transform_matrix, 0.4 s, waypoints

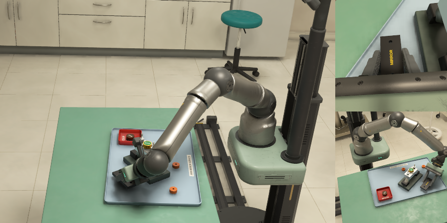R 583 318 37, 38 -64 -67, -86 -51 0, 43. Camera 662 1833 1106, -12 -87 -47, -99 10 6
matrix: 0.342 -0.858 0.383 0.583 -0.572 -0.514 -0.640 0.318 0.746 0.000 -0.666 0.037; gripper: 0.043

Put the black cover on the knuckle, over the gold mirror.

matrix: 0.340 -0.859 0.383 0.560 -0.571 -0.512 -0.641 0.294 0.747 -0.001 -0.665 0.144; gripper: 0.033
